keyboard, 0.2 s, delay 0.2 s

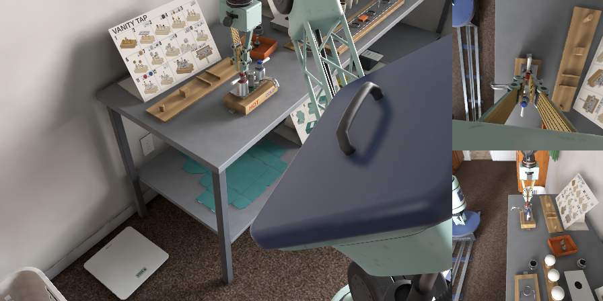R 14 869 1357, 0 100 0, -74 0 67, 11. Base. Camera 1842, -3 69 72, 100 5 0

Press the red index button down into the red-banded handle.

> r32 z68
